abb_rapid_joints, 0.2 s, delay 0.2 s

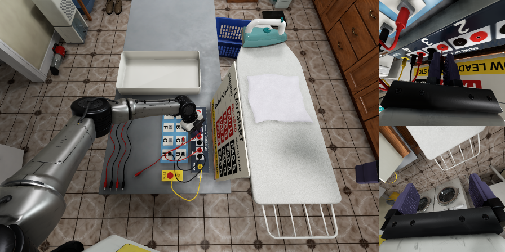R joints -13 116 11 131 108 -71 43, 355 -376 477, 0 0 -100, 0 -100 0, 94. L joints 55 24 -91 74 91 -57 -76, 479 59 84, -22 -42 -88, 89 -46 0, 10. Torso joints 626. Head 17 69. Camera 213 16 849, 34 11 -93, 30 -96 0
T_ROB_R: MoveAbsJ [-12.8,116.3,11.1,130.7,108.2,-71.5,43.2], vmax, fine, tool0;
T_ROB_R: g_MoveTo 94.0;
T_ROB_L: MoveAbsJ [54.6,24.0,-91.2,73.5,91.3,-56.6,-75.6], vmax, fine, tool0;
T_ROB_L: g_MoveTo 10.2;
Set_torso [626.0];
Set_head [17.2,68.8];

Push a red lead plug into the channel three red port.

T_ROB_L: MoveAbsJ [54.2,23.8,-91.1,72.7,91.3,-56.5,-76.4], vmax, fine, tool0;
T_ROB_L: g_MoveTo 0.5;
Set_head [17.3,68.8];
